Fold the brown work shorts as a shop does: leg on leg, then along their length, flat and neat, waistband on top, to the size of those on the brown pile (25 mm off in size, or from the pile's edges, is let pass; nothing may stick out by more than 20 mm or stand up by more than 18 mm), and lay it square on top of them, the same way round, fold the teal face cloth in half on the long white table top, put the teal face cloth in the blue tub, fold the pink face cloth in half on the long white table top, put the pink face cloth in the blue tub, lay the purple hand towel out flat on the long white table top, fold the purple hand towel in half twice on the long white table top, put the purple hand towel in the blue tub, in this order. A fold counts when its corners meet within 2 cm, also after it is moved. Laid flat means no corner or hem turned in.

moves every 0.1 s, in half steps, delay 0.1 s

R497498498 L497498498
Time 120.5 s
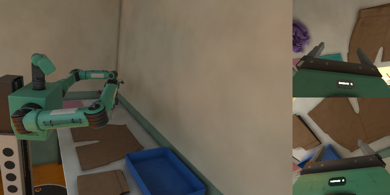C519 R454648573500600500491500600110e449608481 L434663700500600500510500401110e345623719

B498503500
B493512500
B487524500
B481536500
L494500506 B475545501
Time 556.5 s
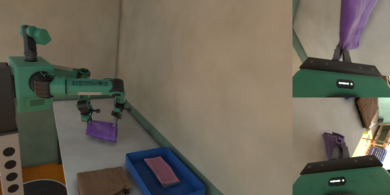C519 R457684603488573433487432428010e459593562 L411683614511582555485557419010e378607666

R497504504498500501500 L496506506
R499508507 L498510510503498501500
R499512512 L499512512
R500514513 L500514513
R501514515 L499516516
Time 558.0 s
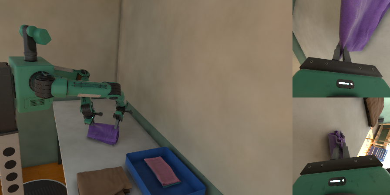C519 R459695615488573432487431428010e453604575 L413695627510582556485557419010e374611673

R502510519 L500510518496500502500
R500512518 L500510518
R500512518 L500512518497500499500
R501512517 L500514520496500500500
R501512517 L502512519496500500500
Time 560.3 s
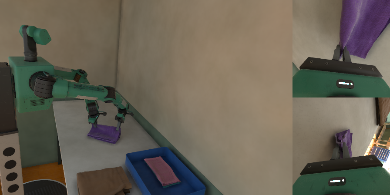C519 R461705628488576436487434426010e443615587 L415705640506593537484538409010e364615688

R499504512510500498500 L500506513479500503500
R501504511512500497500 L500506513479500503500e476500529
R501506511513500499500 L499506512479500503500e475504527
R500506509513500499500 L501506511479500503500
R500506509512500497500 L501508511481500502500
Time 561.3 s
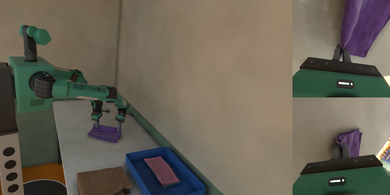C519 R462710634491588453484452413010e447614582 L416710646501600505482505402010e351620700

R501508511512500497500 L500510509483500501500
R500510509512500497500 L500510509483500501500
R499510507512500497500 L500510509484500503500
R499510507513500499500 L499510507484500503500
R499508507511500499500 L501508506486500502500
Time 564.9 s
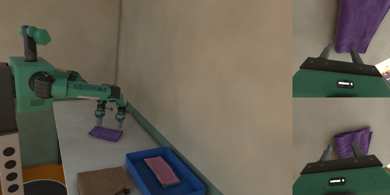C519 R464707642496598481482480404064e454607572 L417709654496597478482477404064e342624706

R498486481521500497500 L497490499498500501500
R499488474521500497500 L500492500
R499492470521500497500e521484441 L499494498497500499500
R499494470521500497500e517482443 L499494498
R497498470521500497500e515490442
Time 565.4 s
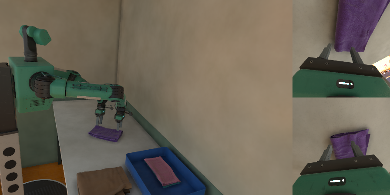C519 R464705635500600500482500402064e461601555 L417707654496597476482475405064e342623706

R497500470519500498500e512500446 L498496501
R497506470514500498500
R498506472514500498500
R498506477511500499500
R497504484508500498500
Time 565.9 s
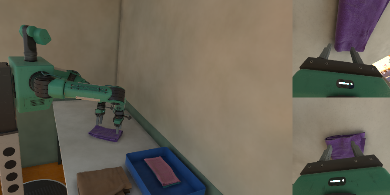C519 R464706628502599514482514403064e463601542 L417707654496597476482475405064e342623707

R497502493 L497498499
hold
hold
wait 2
R498500501
R496502502
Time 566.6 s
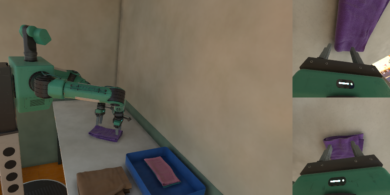C519 R464707627503599516483516403064e463601540 L417707654496597476482475405064e342623707

R495504503
R495506504
R495508504
R493508503502500499500
R495508503
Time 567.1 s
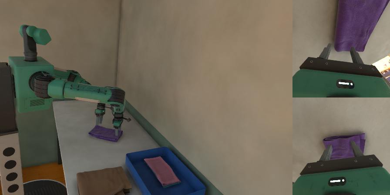C519 R463710628503599516483517403064e463603542 L417707654496597476482475405064e342623707

R496508502
R498508501
R497510499
R497510499
R497508499
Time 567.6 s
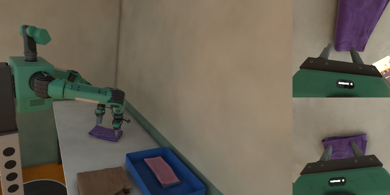C519 R463713628503599517483517403064e463605543 L417707654496597476482475405064e342623707

R497504499
R497502499
hold
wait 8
R498500496
hold
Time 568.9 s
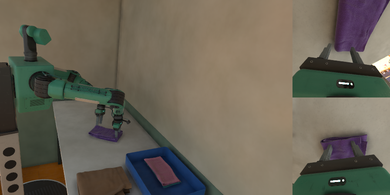C519 R463714628503599517483517403064e463606543 L417707654496597476482475405064e342623707

R496500495
R496498495
R495498494
R495498494
R496498495502502499500
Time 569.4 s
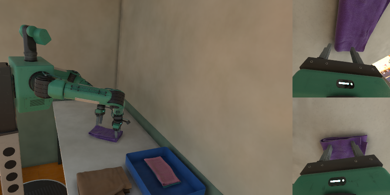C519 R462714627503599517483517403064e463605542 L417707654496597476482475405064e342623707

R496500495
R496500495
hold
R496498497
hold
hold
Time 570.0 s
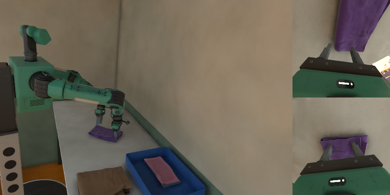C519 R462714626503598517482518403064e463605541 L417707654496597476482475405064e342623707

hold
R497492499
R497482499502500499500
R498474496504498500500
R499472494506498499472
R500478491513500499500
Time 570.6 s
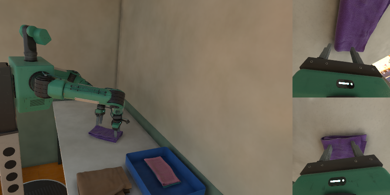C519 R462710625503598519483520404064e463603537 L417707654496597476482475405064e342623707

R501484488521500497500
R501488479524500495500e501498446
R501490473526500494500
R501490469527500496500
R499490465527500496475
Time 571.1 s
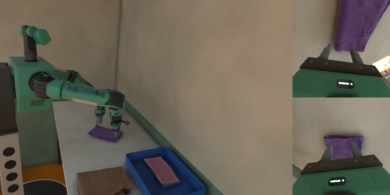C519 R463707620507592539484539409038e463604520 L417707654496597476482475405064e342623707

R498494468524500495500
R497496470524500495500
R499500474524500495500
R497506475522500496500
R497510475521500497500
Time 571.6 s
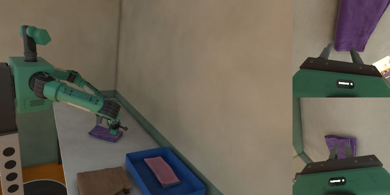C519 R463706612511580559486560421023e458611501 L417707654496597476482476405064e342623707

R496512478521500497500
R495512485516500497500
R497508488510500498500
R497502495506500499500
hold
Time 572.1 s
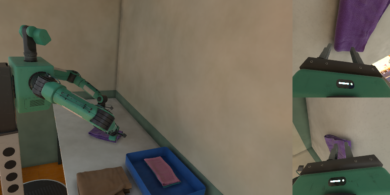C519 R463709607512571569488570430023e453619492 L417707654496597476482476405064e342623707

hold
hold
hold
hold
R496498502
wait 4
R496502502
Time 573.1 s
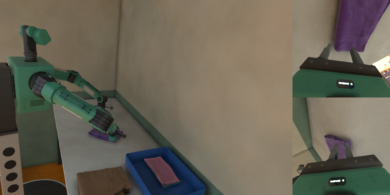C519 R463709607512571570488571431023e453619492 L417707654496597476482476405064e342623707

R497504504e497514504
R497504504e495520503
R497506504500502500500
R497506504
R495506504
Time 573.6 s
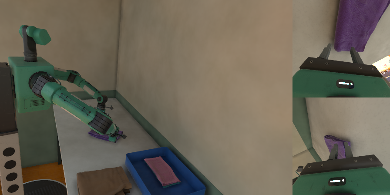C519 R463712608513571570487571431023e452623492 L417707654496597476482476405064e342623707

R496504506e499512507
R498504505e499512507
R498506505
R499504507
R499504507
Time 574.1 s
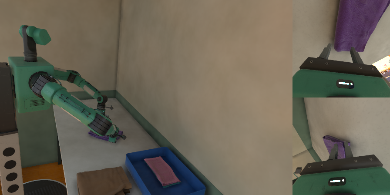C519 R463713610513571570487571431023e451625492 L417707654496597476482476405064e342623707

R499502507
R498498510
R498498510
R500498509
R499498507
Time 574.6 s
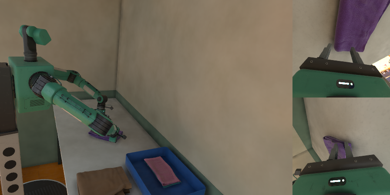C519 R463714612513571570487571431023e452626494 L417707654496597476482476405064e342623707

R499496507
R500496509
R498498510
R497498508
R498498505
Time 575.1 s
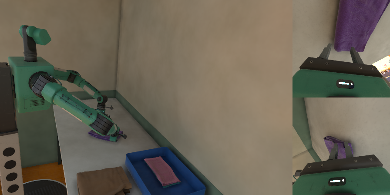C519 R464714614513571570487571431023e452627497 L417707654496597476482476405064e342623707

hold
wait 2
R497496499497500499500
R498496501496500500500
R498498501492500502500
R498498501489500501500
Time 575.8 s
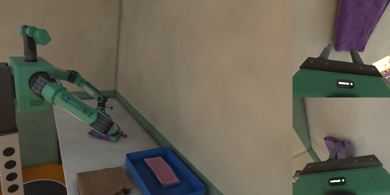C519 R464714614512572568487569429023e454625498 L417707654496597476482476405064e342623707

R498498501489500501500
R498498501487500501500
R500498500487500501500
R499498503487500501500
R499500503487500501500e514480531
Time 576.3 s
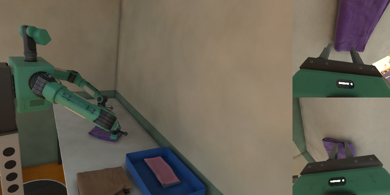C519 R465714615511579560486561422023e456621503 L417707654496597476482476405064e342623707

R498500501490500502500
R499498503492500502500
R496498502494500501500
hold
hold
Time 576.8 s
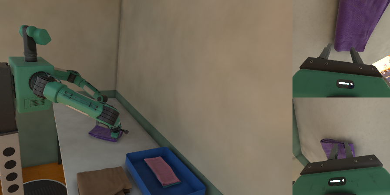C519 R465714615510584553485554417023e458618507 L417707654496597476482476405064e342623707

hold
R498496501502500499500
R499494503504500498500
R497494504506500499500
R496492502508500498500
R496492502510500498500
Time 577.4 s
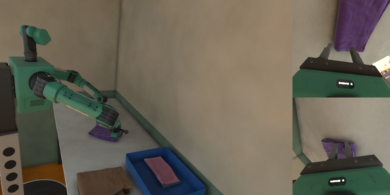C519 R465713616511582557485558420023e458619505 L417707654496597476482475405064e342623707

R497492504513500499500
R498492505513500499500
R498492505513500499500
R498494505512500497500
R495496504512500497500
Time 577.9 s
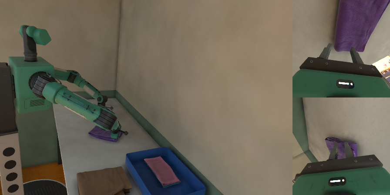C519 R465711617512575566487567427023e455623501 L417707654496597476482475405064e342623707

R495496504513500499500
R498496505510500498500
R498496505508500498500
R497496504506500499500
hold
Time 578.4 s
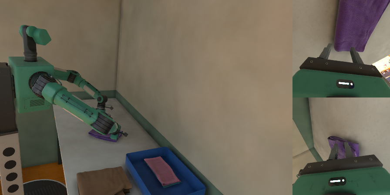C519 R465711618513569572488573433023e453627498 L417707654496597476482475405064e342623707

hold
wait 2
R495500503
R492502506500500500491
R493504503
R495504498499500498486
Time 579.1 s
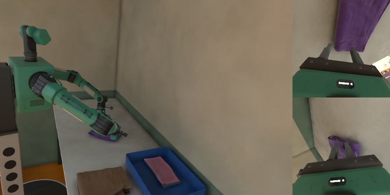C519 R464712619513568572487573433014e453628498 L417707654496597476482476405064e342623707

R496504495
R495504494500500500495
R496504495
R496502497
hold
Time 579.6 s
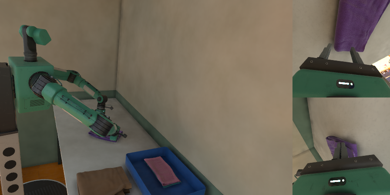C519 R464713617513568572488573433003e452629498 L417707654496597476482476405064e342623707

R497498499
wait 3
R497496499
R497494499502500499500
R496492497
R496492495
R495492494
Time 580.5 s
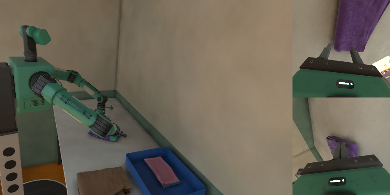C519 R464712617513568572488574433003e451629496 L417707654496597476482476405064e342623707

R496492495502500499500
R496492495e494508492
R495494494502500499500e493508490
R497494493e495504494
R497494493502500499500
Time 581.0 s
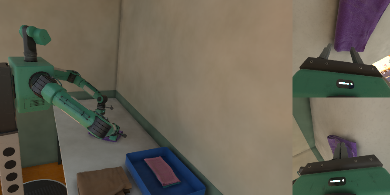C519 R463711615514567573488574434003e450630493 L417707654496597476482476405064e342623707

R495496494
R495496494502500499500
R497494493
R496496491503500501500
R494496492e493508490
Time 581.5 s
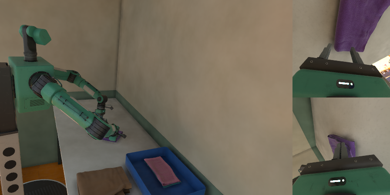C519 R463710613514566574488575435003e449630490 L417707654496597476482476405064e342623707

R494496492502500499500e490512489
R494498492e494506492
R496498491502500499500e497498495
hold
R496498495
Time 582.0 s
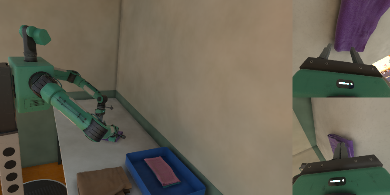C519 R462710611514564575488577437003e447631488 L417707654496597476482476405064e342623707

hold
hold
hold
R496498502502500499500
hold
R494500501502500499500e492514497
